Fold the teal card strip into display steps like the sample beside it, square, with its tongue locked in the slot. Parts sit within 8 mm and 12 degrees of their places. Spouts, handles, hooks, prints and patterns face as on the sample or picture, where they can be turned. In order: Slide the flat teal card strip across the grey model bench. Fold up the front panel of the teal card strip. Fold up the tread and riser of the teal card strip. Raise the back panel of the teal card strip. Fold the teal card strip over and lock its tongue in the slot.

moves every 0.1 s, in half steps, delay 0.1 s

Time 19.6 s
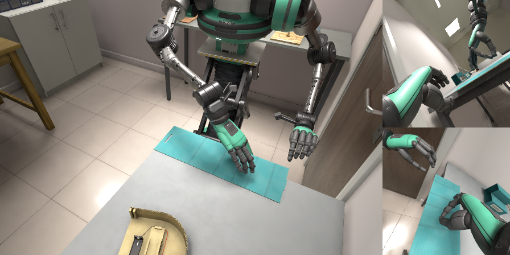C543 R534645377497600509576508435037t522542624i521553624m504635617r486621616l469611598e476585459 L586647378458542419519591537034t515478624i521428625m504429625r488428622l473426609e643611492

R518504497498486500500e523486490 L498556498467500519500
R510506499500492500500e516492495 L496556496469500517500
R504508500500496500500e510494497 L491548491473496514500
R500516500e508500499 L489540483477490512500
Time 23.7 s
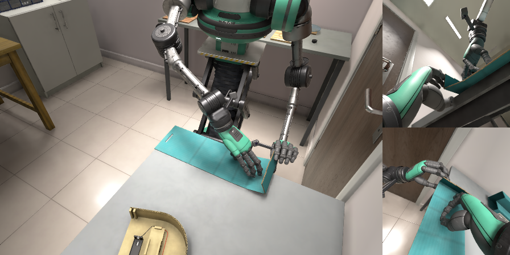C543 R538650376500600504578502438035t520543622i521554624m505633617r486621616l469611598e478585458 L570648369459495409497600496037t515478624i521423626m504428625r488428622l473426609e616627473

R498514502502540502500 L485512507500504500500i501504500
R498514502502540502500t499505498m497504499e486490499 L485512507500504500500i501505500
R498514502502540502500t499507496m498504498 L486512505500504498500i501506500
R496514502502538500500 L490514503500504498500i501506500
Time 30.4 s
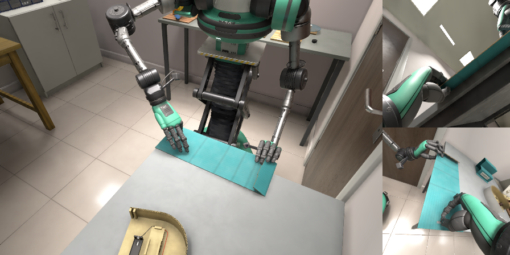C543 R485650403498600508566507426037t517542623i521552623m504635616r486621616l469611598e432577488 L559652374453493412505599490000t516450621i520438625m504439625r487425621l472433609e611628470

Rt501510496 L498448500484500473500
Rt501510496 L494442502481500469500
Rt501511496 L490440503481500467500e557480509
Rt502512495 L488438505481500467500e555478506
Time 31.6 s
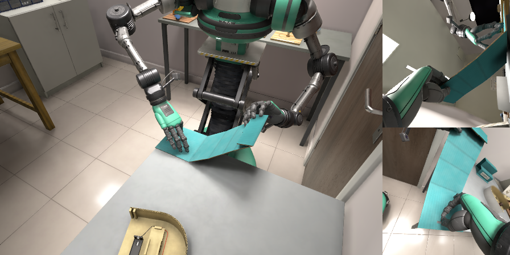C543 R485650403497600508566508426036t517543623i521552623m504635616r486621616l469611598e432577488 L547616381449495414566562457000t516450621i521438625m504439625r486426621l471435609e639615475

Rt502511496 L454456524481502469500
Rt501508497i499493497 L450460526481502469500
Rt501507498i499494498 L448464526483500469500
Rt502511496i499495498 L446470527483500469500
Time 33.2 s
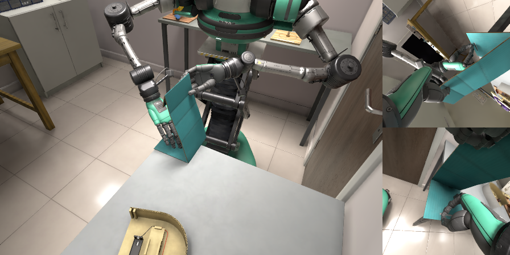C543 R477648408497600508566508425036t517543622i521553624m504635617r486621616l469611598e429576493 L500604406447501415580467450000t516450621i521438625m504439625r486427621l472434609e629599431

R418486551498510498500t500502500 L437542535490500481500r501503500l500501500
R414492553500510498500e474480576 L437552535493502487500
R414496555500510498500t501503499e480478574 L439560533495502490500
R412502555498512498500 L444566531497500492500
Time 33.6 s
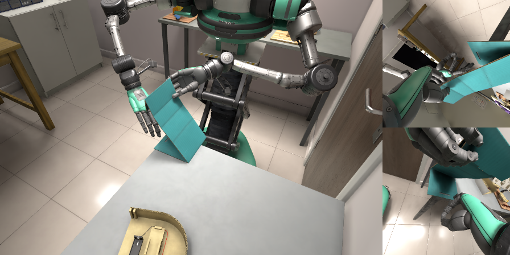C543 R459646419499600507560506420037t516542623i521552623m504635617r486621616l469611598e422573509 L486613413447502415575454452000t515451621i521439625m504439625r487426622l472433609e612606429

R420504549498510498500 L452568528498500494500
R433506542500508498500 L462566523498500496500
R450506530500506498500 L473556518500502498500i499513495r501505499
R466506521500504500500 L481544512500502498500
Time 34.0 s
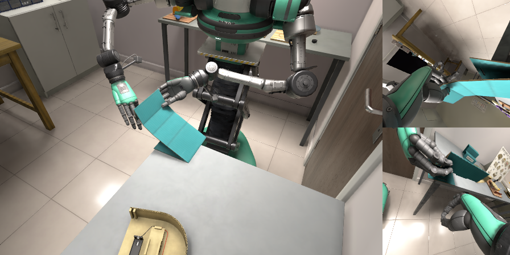C543 R443646429501600505555504416037t516542623i521552623m504635617r486621616l469611598e420570523 L476627418448502415573449454000t515451621i521440624m504439625r487426622l472433609e601614434

R481502512 L489528507
R492500505500502500500 L494512504
hold
hold
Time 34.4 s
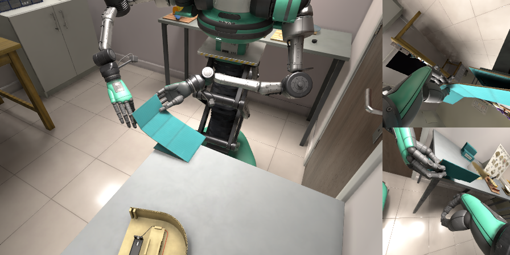C543 R439647431501600505553504415037t516542623i521552623m504635617r486621616l469611598e420569526 L474632419447502415572448454000t515451621i521439625m504439625r487426622l472433609e598616437

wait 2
Rm500492504r501492504l502496503
Rm500486507r501486506l502492505
Rm500486507r499486505l499489507
Rm499486505r497485504l496488507
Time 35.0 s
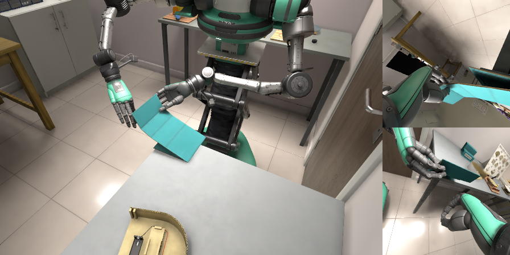C543 R439647431501600505553504415033t516542623i521552623m504627621r487613620l470607601e420570526 L474632420447502415572448454000t515451621i521439625m504439625r487426622l472433609e598616437

Rm498485504r495485503l497487506
R500500502m498485504r497485502l497487505 Lt505479488r500504499l500502500
Rm499485503r500485501l498487504
Rm500485502r502486500l499487503
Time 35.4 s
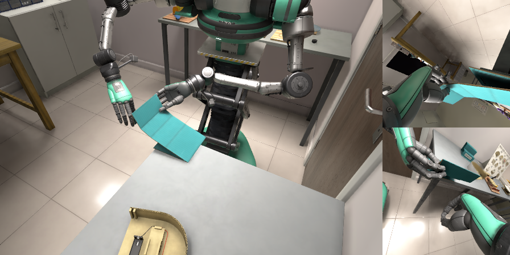C543 R439647432501600505553504415023t517542623i521552623m502608627r483594624l466591609e420569526 L474632419447502415572448454000t515451621i521439625m504439625r487427622l472433609e598616437

Rm501485501r502486499l500487502
Rm501485500r502486499l502487501
Rm501485499r502486498l504488500 Ll500503499
Rm501485498r501488498l505489500
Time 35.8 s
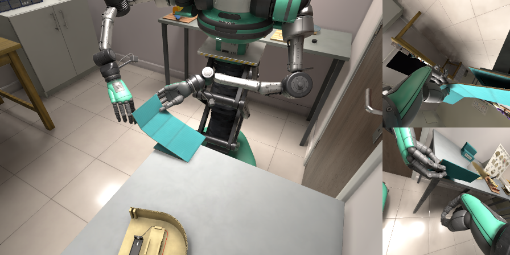C543 R439647432501600505553504415014t517542623i521552623m502589629r485575624l465574612e420569527 L474632420447502415572448454000t515451621i521439625m504439625r487427622l472433610e598616437

Rt498497501i500503502m501491496r502494498l506483497 L502498500
R504500498500498500500t498499501i500501502m501490497r502493499 L504490498502500504500
R507498493500496500500t499500501i500499502m501491499r501494500 L509478493504500506500
R515498489500494500500t500503500i500496500m500494499 L519462488507500511500
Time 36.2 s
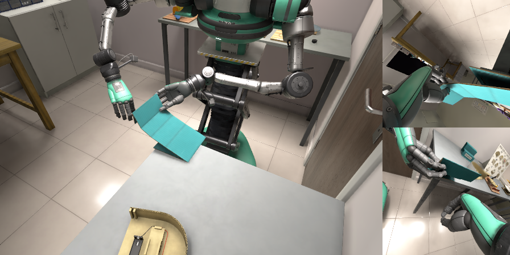C543 R439647432501600505554504416009t515540624i521554625m504573626r487564621l472555610e420570526 L474631419447502415572449453000t515451621i521439625m504439625r487427622l471434609e599616436

R521496484500492502500m500494500r500495500 L529446484509500517500
R529496482500490502500m500495500r500495500 L540436477512500521500
R534496477502488502500m500495500r500495500 L548432472512498523500
R536496473502486502500m500495500r500495500 L555438467512498523500
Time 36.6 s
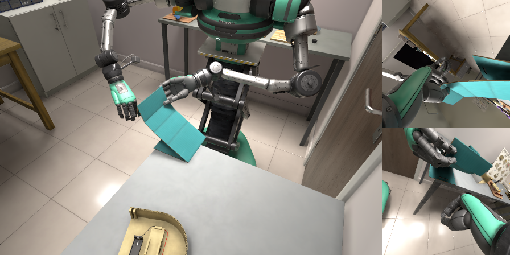C543 R444646428500600505558504419002t515541625i521552626m504564625r487556622l473553609e420571523 L480621416447502416577460450000t515450621i521439625m504439625r487427621l471434609e606613434

R540494471500484500500m500495500r500496500e505504457 L561442465512500523500
R546494470500484500500m500495500 L569448460514500527500
R550494468502484502500m500495500 L575454458516500529500
R550494468502486502500m500495500 L571464460514498527500
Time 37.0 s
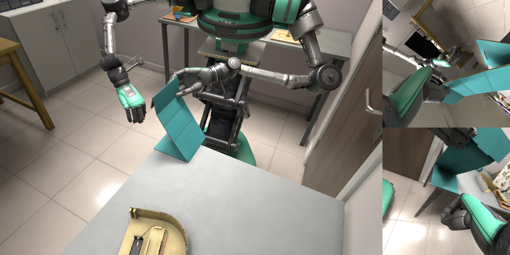C543 R452646423499600506567505426000t515541625i522552626m504558625r487551622l473553609e421572514 L493608410446501416582479447000t516450621i521438625m504439625r487427621l471435609e622608435

R549494466500486502500m500495500 L565472462512498523500
R550494468500486500500t500503499m500499499 L561482465512500523500
R550494468500488500500t501506498i499496499m500500499 L559488467512500525500t503480490i500515495r500503499l501501500
R548494470500490502500e514500455 L559494467514498527500
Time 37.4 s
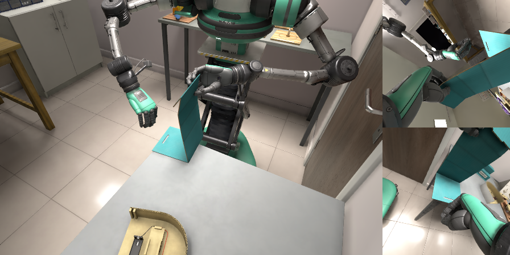C543 R463644415497600507574507434000t515542625i522552626m504553625r487551622l473553609e424574504 L507602402446500416584500446000t517450621i521438625m504440625r487428621l472435609e636604443

R546494472500492502500e515496459 L559500467514498529500
R544492476 L559506467514498529500i498518493m501508496
R542494478500498500500t501504499 L559510467514498529500
R538494479 L559516467514498529500
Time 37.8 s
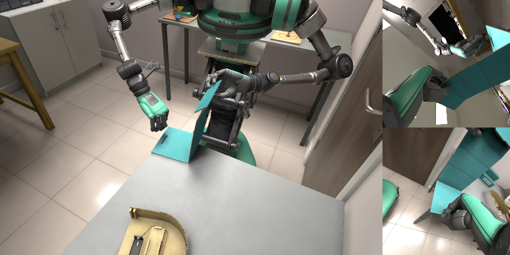C543 R473643409496600507578508438000t515543624i521552626m504553625r487551622l473553609e427574495 L520601395447498416582523448000t517449621i521437625m504440625r486428621l472436609e641609460

R536494479 L559522467514498529500
R537490481 L557526467517498531500
R539488481 L554530469517498531500
R539484481r500496500l500496500 L550534472516498529500e482518528
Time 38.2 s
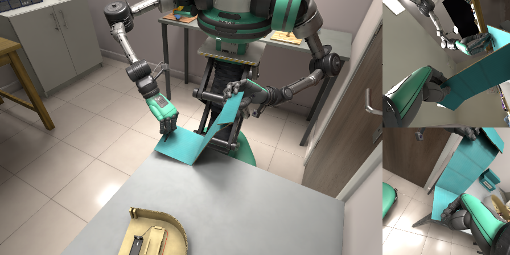C543 R481642405496600507578508438000t515542624i521552626m504553625r487551622l473553609e430575489 L533606388447496415575546452000t517450621i520437625m505440624r486429621l472436609e639615473

R539482481 L548540472516498529500t502480488m500507497r501502500
R544482478t503520493i499492497m500497499e517490468 L546548472516500529500
R548482474t506535485i499487494m501494497 L542556472516500529500
R552490474t508544479i499486492m501493496 L536562475518500529500
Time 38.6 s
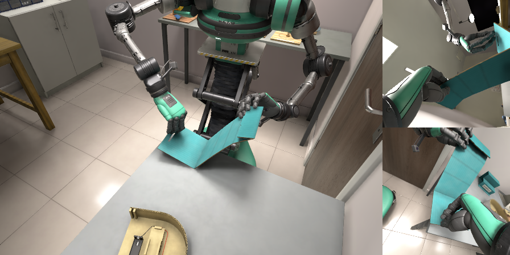C543 R487639402495600507578508438002t512534626i521548625m504553625r487548622l473550609e434573484 L543612383449494414564563457000t516450621i520437625m504440624r486428621l472436609e635618478

R556500471i499490494 L532564477518500529500
R562508469t510538481 L526568480518500529500t508479489i501516494m501510496r501503500
R564512469t511536482i499494497 L523570482518500527500
R567516466t511534482i500495497m500496498 L519570484518500527500
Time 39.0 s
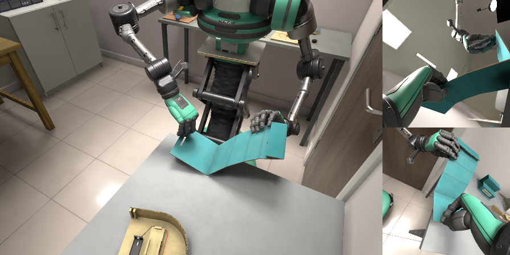C543 R498637396495600507578508438000t508541624i520539620m505551623r487547622l473549609e439573476 L553624378450492414546582466000t511450621i520439625m504438625r487431621l471435609e629622478

R573520466e549508458 L513572489518500525500t510480489i499513495m500511495r500503500
R575524466e555510457 L507572491516500521500
R573526466e555514461 L501568494514500519500t513478488r500503499
R564526473t512534482i501496498e550518470 L496564494511500517500
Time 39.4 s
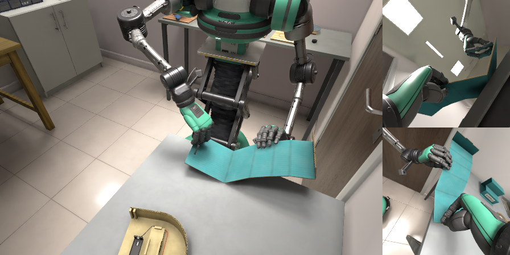C543 R510640389495600507578509438000t507540624i519539620m505551623r487547622l473549609e449575468 L559637375452492413529592475000t510451621i521440625m504438625r488434621l471433609e622625476

R550524480m500497498e540516479 L494554497511502513500t513478488i499511496r500503499
R535514487m500496498 L488534501507502507500t509476487i499513495m500510496r500503499l502503500
R522508496
Rt512533483
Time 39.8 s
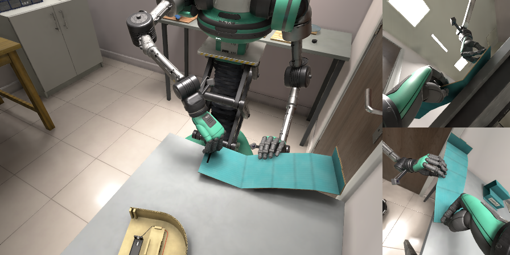C543 R518644384495600507578509438000t507542623i519539620m504552623r488546621l473549609e457577463 L561648374453492412520596481000t510452621i520441624m504438625r488434621l471432609e615627473

hold
Rm500494498
Rt512533484 Lt511474486m501508497r500502500l500503499
R506500501
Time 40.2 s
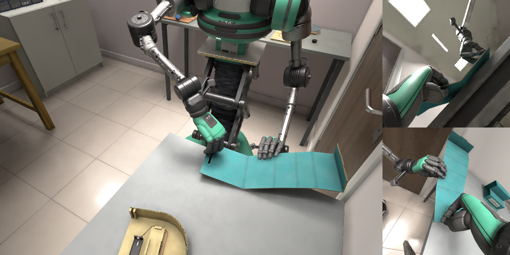C543 R518645384495600507578508438000t507542623i519539620m504552623r488546621l473549609e457577463 L561648374453492412520596481000t508452621i520442624m504438625r488434621l472431610e615627473

R500500506
R495496508
R493490511m501493497 L484500501
R487482509t510527487i501496498m501492497r500504500l500504500 L486498501
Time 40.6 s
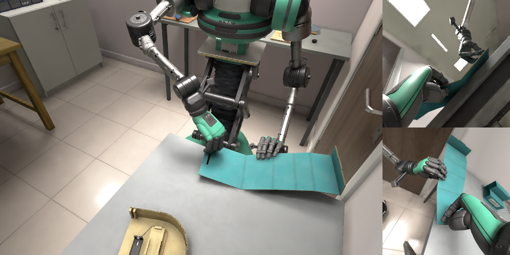C543 R518644386496600507578507438000t508546622i519540621m503555625r487547622l473549609e456577464 L559648374453493412520596481000t510451621i520441625m505438625r488435621l472432609e615627473

R489470509t511529485i501494497m501491496 L479498508
R491460511 L471498514
R489456513 L464498521i500515494r500502500l499502500
R489458513 L458500524
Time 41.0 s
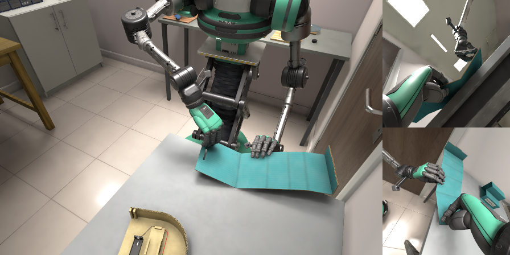C543 R515637387496600507578507438000t508547622i519540621m504555625r487551622l473553609e452575466 L555648376452493412520596481000t510451621i520440625m505438625r488435621l472433609e613628474

R485460515 L454500526
R485460517t510527486e477476512 L452500528r500503499l499502500
R487462517t509518491i501498499m501493497e479476512 L450500528
R489464517t508510496i502503502m500496499e483480511 L446498531e488504505
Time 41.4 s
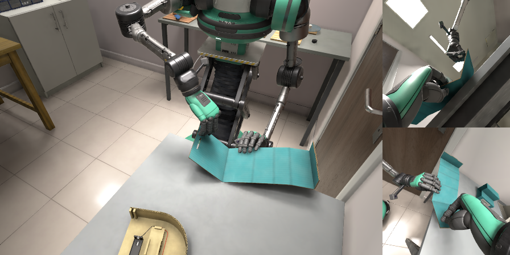C543 R512628391496600506578507438000t508547622i519540621m504556625r487551622l473553609e447570468 L545648382453493412520596482000t511451621i521440625m505438625r488436621l471434609e609629477

R493466517t507501499i503507503m500498500 L444498531e492502501
R493470515t505498500i502508503m500499500 L448500528500502500500i499516493l500502500e494502497
R497478512 L456500524e492502497
R497486508i502506503 L469500519e494500500
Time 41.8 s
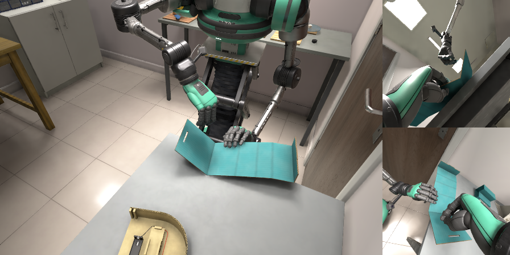C543 R511622394496600507578507438000t511546622i521544623m504556626r487551622l473553609e443567471 L533648388452493412519596481000t511451621i520440625m505439625r487437621l471435609e607630478

hold
Rt503499500m500498499
L500500500
Ri501503501
R502502498
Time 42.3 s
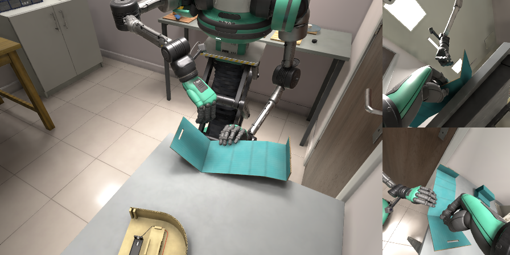C543 R511620395496600507578507438000t511545622i523547625m504556626r487551622l473553609e442566471 L530648389452493413519596481000t511451621i520440625m505439625r487437621l471435609e606630478

R505510492 L498500502502502502500
R510522481m500498499 L498500502504506506500
R516538473 L496502504507510507500
R519548466 L494504504507512509500t507475485i500517493l501502500
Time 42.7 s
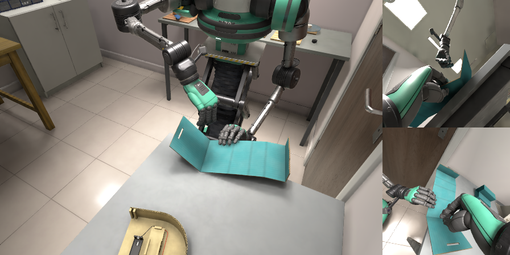C543 R512623393496600507578507438000t512545622i523549625m504555625r487551622l473553609e444567470 L530648390450493413517597483000t511451621i520440625m505439625r487437621l471435609e606630478

R521552468m501498500 L493504507509514511500
R520552474 L491502507509514511500
R517548483t502501501 L493504507507512509500
R513546489 L493506507507512509500
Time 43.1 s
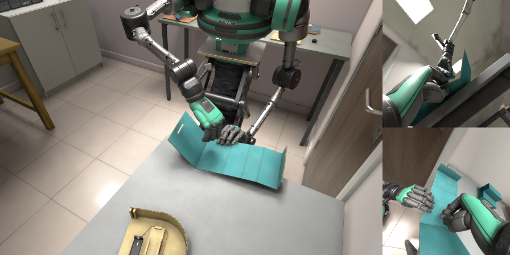C543 R516634386496600507578508438000t512545622i523549625m504555626r487551622l473553609e452573465 L528649391443494418508599487000t511451621i521440625m505439625r487437621l471436609e606630476

R509548493e517518493 L494508504507512509500
R508546495t502501500i499500500e516516495 L494508504507510507500
R506534496e514514497 L494506504504508506500
R506520498 L496504504504506504500
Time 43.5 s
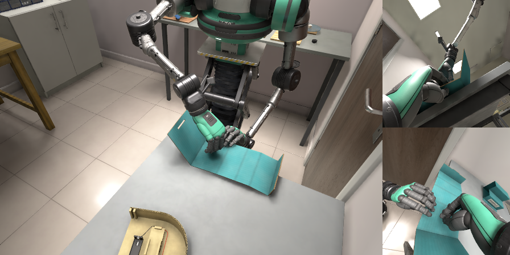C543 R518643385496600507578508438000t512545623i524549625m504555626r487551622l473553609e457577463 L527651392437493422501600491000t511451621i521440625m505439625r487437621l472436609e605630474

R502510500
L500500500
hold
hold
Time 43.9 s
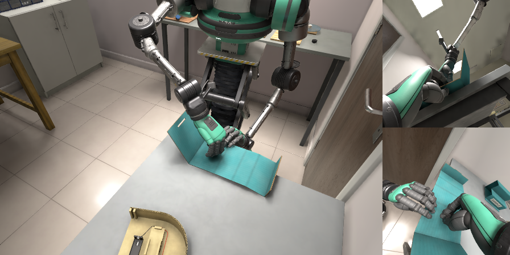C543 R519647384496600507578507438000t512545623i523550626m504555626r487551622l473553609e458578463 L526651393435494424498600493000t511451621i521440625m505439625r487437621l472436609e604630474

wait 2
L500498502
Lm499507498r501501500l499502500
L500498502
hold
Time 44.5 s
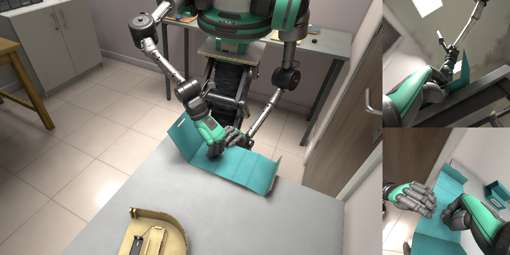C543 R519647384496600507578507438000t512545623i523550626m504555626r487551622l473553609e458578463 L526651393435494424499600493000t511451621i521440625m504438625r488437621l471436610e604630474

hold
R500508500 L500500500t505478488i499515494m501506497l500502500
R500516500 L500502500t502491496i500506498m500503499l500501500
R502522500 L498504500t500501500i500499500m500499500r500499500l500499500
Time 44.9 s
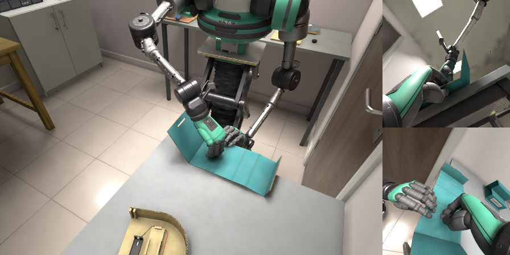C543 R519648384496600507578507438000t512545623i523550626m504554626r487551622l473553609e458579463 L526651393435494424499600493000t510451621i521440625m504439625r488437621l471436610e604630474

R502524500 L498504500r500498500l500498500
R500520500 Lt500500499i500498500m500497500r500497500l500497500
L502498502t501499499i500497500m500497500r500497500l500497500
Ri501501500 L518498519t501501499i500495500m500495500r500495500l500495500
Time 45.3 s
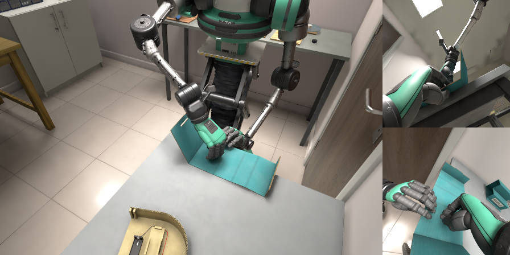C543 R519650384496600506578507438000t512544623i522548625m504552624r487551622l473553609e459580463 L526652393435494424499600493005t510457623i521438625m504437625r488435621l471434610e604630474

Rm500501500 L533498537t503515501i500489501m500491500r500490500l500492499
L543498541t505522501i500488501m500491500r499489501l501492499
L547498530500498500500i500493500m500495500r499493501l501496500
L552500502500494500500t502509501i500499500m501500500r499499500
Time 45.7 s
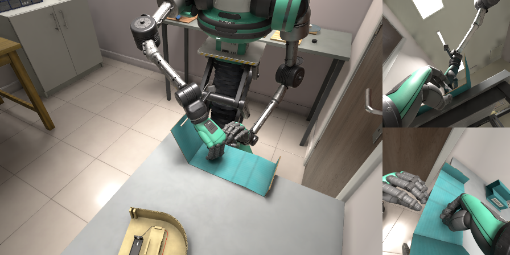C543 R519650384497600506578507438000t512544623i523548625m504553624r487551622l473553609e459580463 L533652400435494424499600493032t514474624i521426626m503427625r488424622l472426609e610629479

Rt502501499i500502501 L564500475500490502500t500501501i500503500r500503500
L575498458500488502500m500501500r500504500
L584498453502484502500t500499500r500504500
Ri501502501 L588498451502482502500r500502500
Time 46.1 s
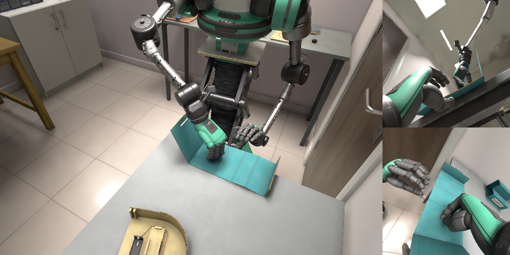C543 R520650384497600506578507438000t512544622i523548625m504553624r487551622l473553609e459580463 L548651395441494420499600493035t515478625i521428625m504428625r487426622l472426609e616627481

L588500451502482502500
L588500451502482500500
L588500451502482500500
L586500451502482502500
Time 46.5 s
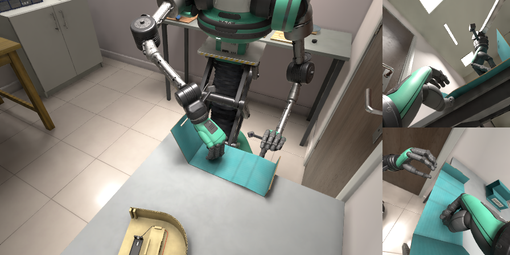C543 R519650384497600506578507438000t512543622i523547625m504553624r487551622l473553609e459580463 L568651385452495413499600494035t515478624i521429625m504428625r487428622l472426609e621626480

Ri501503501 L577498456500482502500
L555498465500486500500
Rt501501500 L528500474500492500500
L497500466
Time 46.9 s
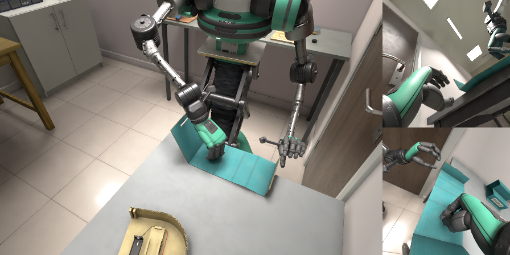C543 R519650384497600506578507438000t512543622i523547625m504553624r487551622l473553609e459580463 L582651377461494408498600495035t515478624i521429625m504428625r487428622l472426609e623625478

L478500454
L472500450
L476500458
L486500475
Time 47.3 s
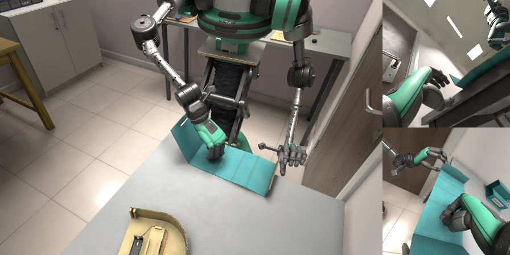C543 R519650384497600506578507438000t512543623i523547625m504553624r487551622l473553609e459580463 L579651368462494408498600494035t515478624i521429625m504428625r487428622l472426609e618626471

hold
hold
hold
Rt501501499 L494494500
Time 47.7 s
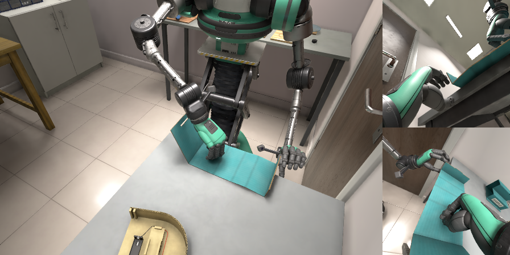C543 R519650384497600506578507438000t512543623i523547625m504553624r487551622l473553609e459580463 L578651366462494408498600495035t515478624i521429625m504428625r487428622l472426609e617626468

L488488503
Ri502504501 L484488505
L481490508
L477494510
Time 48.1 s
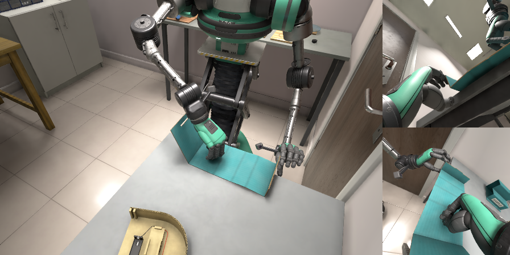C543 R519650384497600506578507438000t512543622i523546624m504553624r487551622l473553609e459580463 L575649367462494408498600495035t515478624i521429625m504428625r487428622l472426609e617626470

L477498512
L477502512e499502506
L477504512e496502504
L479508510e490504503
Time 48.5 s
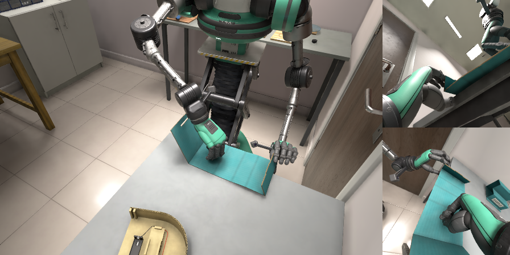C543 R520650384496600506578507438000t512542622i523546624m504553624r487551622l473553609e459580463 L570648369462495408498600495035t515478624i521429625m504428625r487428622l472426609e616627472

L479512510e486504501
L479514510500502500500e488502495
L479516508498506498500e489502489
L480516504496512494500e492500479
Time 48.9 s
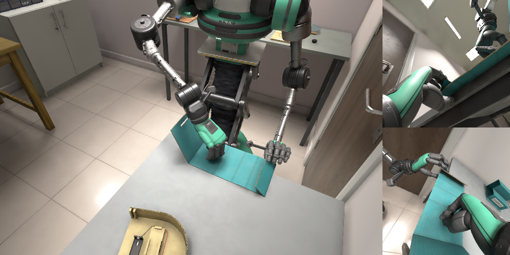C543 R520650384496600506578507438000t512542622i523546624m504553624r487551622l473553609e459580463 L566651371461494408498600494035t515478624i521427626m504428625r487428622l472426609e614628472

L480516502495516492500e494498472
L480512502496512494500
L480508506498506498500i500503499
L485506507i500503499
